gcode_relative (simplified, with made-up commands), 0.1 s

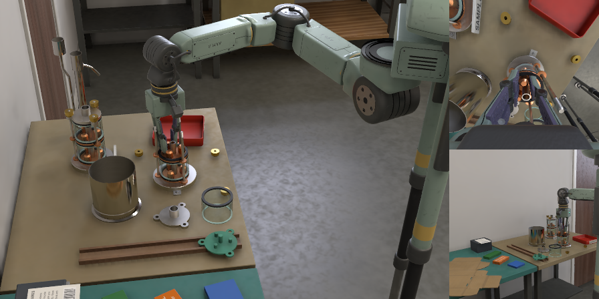R 739 3 104, 0 0 -100, -76 -65 0, 19. Base. Camera 268 1300 1026, 20 -80 -57, -97 -24 0

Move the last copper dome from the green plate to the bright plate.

G91 G1 X0.0 Y0.0 Z0.0 A0.0 B0.0 C0.0 S30.3
